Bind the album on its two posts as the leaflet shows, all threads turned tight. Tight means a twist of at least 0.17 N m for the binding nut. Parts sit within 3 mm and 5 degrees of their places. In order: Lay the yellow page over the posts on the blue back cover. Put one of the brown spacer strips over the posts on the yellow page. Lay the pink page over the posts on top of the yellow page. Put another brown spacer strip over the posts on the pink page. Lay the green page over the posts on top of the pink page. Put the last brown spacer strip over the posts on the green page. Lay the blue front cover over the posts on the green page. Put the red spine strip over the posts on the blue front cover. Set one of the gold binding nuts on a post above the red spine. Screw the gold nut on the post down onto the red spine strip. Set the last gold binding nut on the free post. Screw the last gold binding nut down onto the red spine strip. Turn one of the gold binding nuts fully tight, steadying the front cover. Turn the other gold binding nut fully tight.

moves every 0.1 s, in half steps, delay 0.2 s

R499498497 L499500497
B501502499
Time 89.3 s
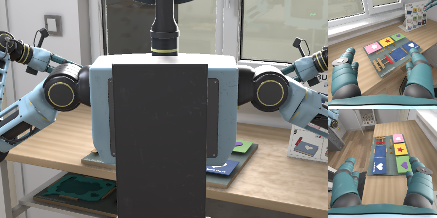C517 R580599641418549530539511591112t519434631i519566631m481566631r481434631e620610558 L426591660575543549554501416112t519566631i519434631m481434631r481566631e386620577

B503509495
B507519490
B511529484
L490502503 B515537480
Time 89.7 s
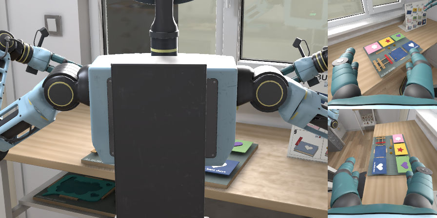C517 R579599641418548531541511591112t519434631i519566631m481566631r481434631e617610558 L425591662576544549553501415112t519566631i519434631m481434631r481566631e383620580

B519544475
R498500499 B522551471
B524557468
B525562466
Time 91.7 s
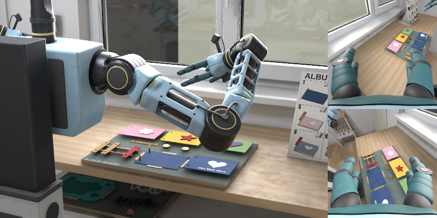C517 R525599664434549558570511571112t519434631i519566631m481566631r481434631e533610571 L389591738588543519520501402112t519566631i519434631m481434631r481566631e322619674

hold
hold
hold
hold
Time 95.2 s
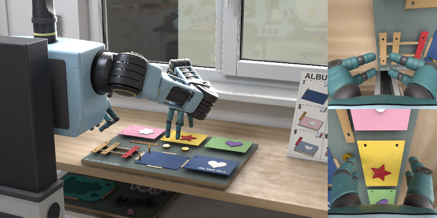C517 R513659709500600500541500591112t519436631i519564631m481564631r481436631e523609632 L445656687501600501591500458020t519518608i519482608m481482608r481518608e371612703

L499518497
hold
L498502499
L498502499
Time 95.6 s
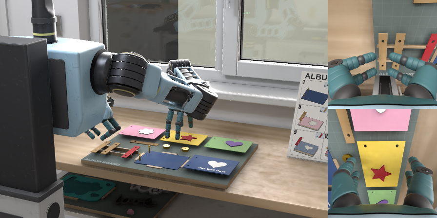C517 R513659709500600501541500591112t519436631i519564631m481564631r481436631e523609632 L445660687500600500591500459022t519519609i519481609m481481609r481519609e371614702

hold
hold
hold
hold
hold
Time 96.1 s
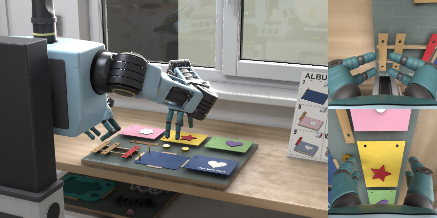C517 R513659709500600501541500591112t519436631i519564631m481564631r481436631e523609632 L445661687500600500591500459022t519519609i519481609m481481609r481519609e371614702

R499496497 L499498497
R497496497 L497498497
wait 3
R500510494498500499500 L499514497
R503522493498502499500 L501528498500502500500
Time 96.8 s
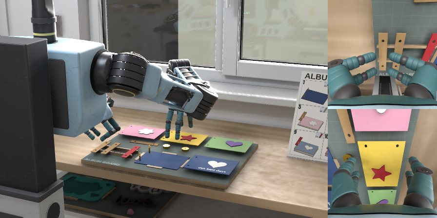C517 R513659708500600501541500591112t519436631i519564631m481564631r481436631e523609632 L445660687500600500591500459022t519519609i519481609m481481609r481519609e371614702

R503528493 L499536497
R502526494 L499534497
R500522496 L499526497
R499516497 L499520497
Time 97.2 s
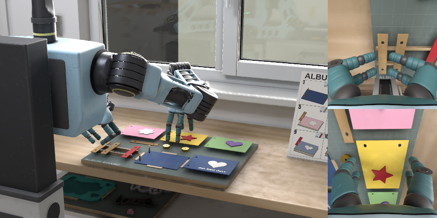C517 R513663708500600500542500591112t519436631i519564631m481564631r481436631e523610632 L445665686500600500591500458022t519519609i519481609m481481609r481519609e370615701

hold
hold
R498500499
L498500499
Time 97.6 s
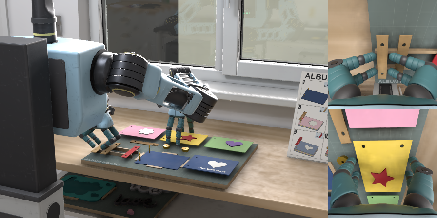C517 R513665708500600500542500591112t519436631i519564631m481564631r481436631e523611632 L445668686500600500591500458022t519519609i519481609m481481609r481519609e370616701

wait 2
Rt500505500i500496500m500496500r500504500 Lt500495500i500505500m500505500r500495500
hold
Rt500505500i500496500m500496500r500504500 Lt500495500i500505500m500505500r500495500
Rt500504500i500496500m500496500r500504500 Lt500495500i500505500m500505500r500495500
Rt500499500i500501500m500501500r500504500 Lt500495500i500505500m500505500r500495500
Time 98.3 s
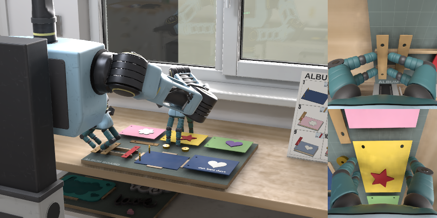C517 R513665708500600500542500591105t519440631i519561631m481561631r481439632e523611632 L445668686500600500591500458014t519515609i519485609m481485609r481515609e370616701

Rt500501500i500499500m500499500r500501500 Lt500495500i500505500m500505500r500495500
Rt500505501i500493502m500493502r500505501 Lt500499499i500501499m500501499r500499499
Rt500507501i500489502m500489502r500508502 Lt500498497i500504496m500504496r500496496
Rr500509502 Lt500497497i500505496m500505496
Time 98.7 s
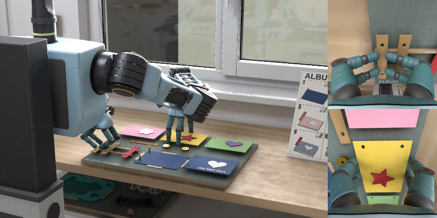C517 R513665707500600500542500591105t519440631i519562631m481562631r481441631e523611632 L445668686500600500591500458009t519512611i519487611m481487610r481513610e370616701

Ri500491502m500491502
Ri500492502m500492502
Rt500506502
hold
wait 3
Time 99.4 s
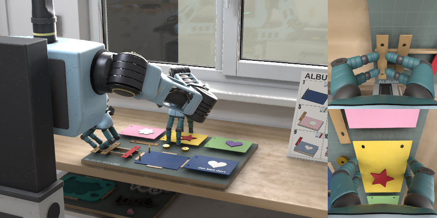C517 R513665708500600500542500591102t519442631i519560631m481560631r481441631e523611632 L445668686500600500591500458010t519513609i519487609m481487609r481513609e370616701

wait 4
R499486497
R499474497
R497452492
R492442482
R480444444
R466458404
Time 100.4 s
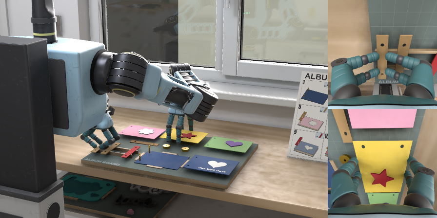C517 R513661707500600500542500591102t519442631i519560631m481560631r481441631e524609631 L445668686500600500591500458010t519513609i519487609m481487609r481513609e370616701

R454476369e545518406
R449488351
R447496344
R446500348
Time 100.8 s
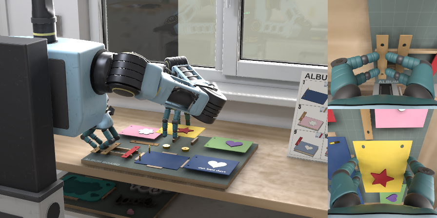C517 R507654690501600501542499591102t519442632i519560631m481560631r481442631e531611618 L445668686500600500591500458010t519513609i519487609m481487609r481513609e370616701

R451504366
R460508391
R472518426
R483526456497498501500
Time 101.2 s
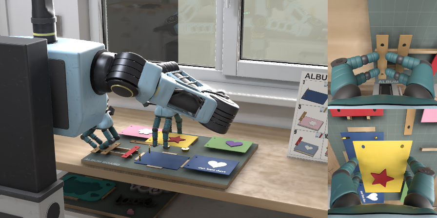C517 R499654668501600501542499591102t519442632i519560631m481560631r481442631e536610602 L445668686500600500591500458010t519513609i519487609m481487609r481513609e370616701

R491526479
R497518492
hold
R498504499
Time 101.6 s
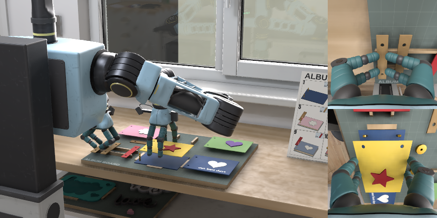C517 R497658662500600500541500591102t519442632i519560631m481560631r481442631e537610597 L445668686500600500591500458010t519513609i519487609m481487609r481513609e370616701

hold
hold
hold
R491502501
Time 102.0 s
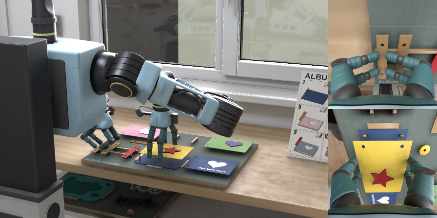C517 R497659662500600500541500591102t519442632i519560631m481560631r481442631e537610597 L445668686500600500591500458010t519513609i519487609m481487609r481513609e370616701

R485502505
R480504507
R479502509
R484502508
R487500505
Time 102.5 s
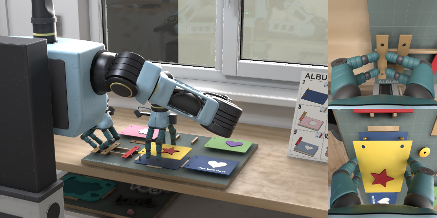C517 R495659663500600500541500591102t519442632i519560631m481560631r481442631e536612599 L445668686500600500591500458010t519513609i519487609m481487609r481513609e370616701

hold
R496500500
R498502499
hold
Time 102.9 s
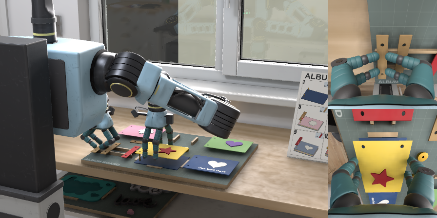C517 R494660664500600500541500591102t519442632i519560631m481560631r481442631e535613601 L445668686500600500591500458010t519513609i519487609m481487609r481513609e370616701

R499504497
R498506499
R497506501
R497506503
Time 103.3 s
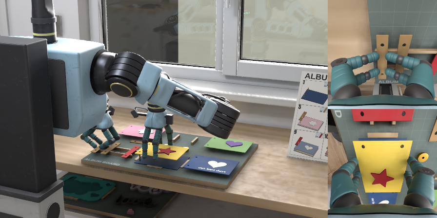C517 R494660664500600500541500591102t519442632i519560631m481560631r481442631e535613601 L445668686500600500591500458010t519513609i519487609m481487609r481513609e370616701

R496504498
R496504494
R500502494
R503502497
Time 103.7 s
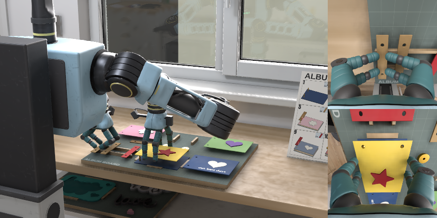C517 R493661664500600500541500591102t519442632i519560631m481560631r481442631e535613601 L445668686500600500591500458010t519513609i519487609m481487609r481513609e370616701

R503504499
R497504501
R496508500
R497510501
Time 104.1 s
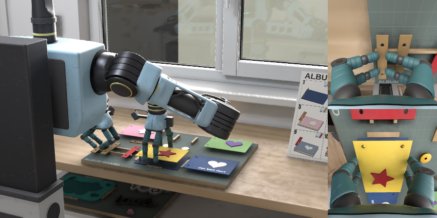C517 R494662664500600500541500591102t519442632i519560631m481560631r481442632e535613600 L445668686500600500591500458010t519513609i519487609m481487609r481513609e370616701

R498514499
R499516497
R499514497
hold
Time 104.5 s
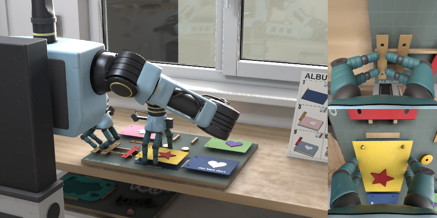C517 R494664664500600500541500591102t519442632i519560631m481560631r481442632e535614600 L445668686500600500591500458010t519513609i519487609m481487609r481513609e370616701

hold
hold
hold
Rt500503500i500495501m500496501r500504501
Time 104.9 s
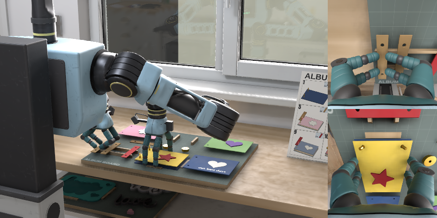C517 R494665664500600500541500591102t519442632i519560631m481560631r481442632e534614600 L445668686500600500591500458010t519513609i519487609m481487609r481513609e370616701

Rt500501500i500501500m500501500r500499500
Rt500498500i500502500m500502500r500498500
Rt500496500i500504500m500504500r500496500
hold
Rt500497500i500501500m500501500r500497500
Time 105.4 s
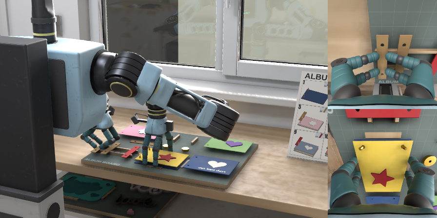C517 R494665664500600500541500591108t519439631i519563631m481563631r481439631e534614600 L445668686500600500591500458010t519513609i519487609m481487609r481513609e370616701

Rt500498500r500498500
Rm500500501
Rt500499500i500501500m500501500
Ri500501500
R498486499 L498494499
R498464499 L498484499
R498430506 L501468498
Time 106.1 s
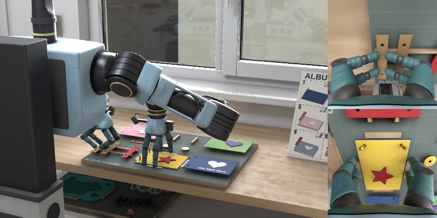C517 R494665664500600500541500591112t519436631i519565631m481565631r481436631e534614600 L445668686500600500591500458010t519513609i519487609m481487609r481513609e370616701

R498400516 L503452497
R499398549e508460566 L523446486
R500426595e492464598 L554450473
R501460634e472474620 L589462457
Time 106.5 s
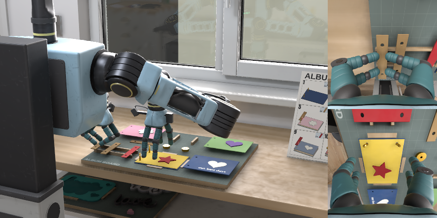C517 R494654666500600500541500591112t519436631i519565631m481565631r481436631e536610604 L445663686500600500591500458010t519513609i519487609m481487609r481513609e372614702

R500484658 L616478444502500501500
R502494665 L628490436
R499496666 L631496433
R499500651 L618500438
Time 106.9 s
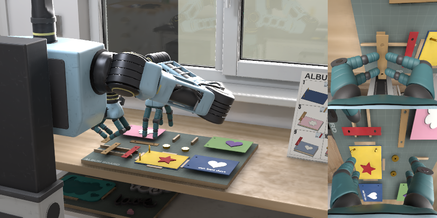C517 R494647687500600499542501591112t519436631i519565631m481565631r481436631e530607625 L460657680499600500591501458010t519513609i519487609m481487609r481513609e390612699

R499502629 L598506450
R498512594 L569514463502498496500
R497522559 L541522478
R499526530 L520524489
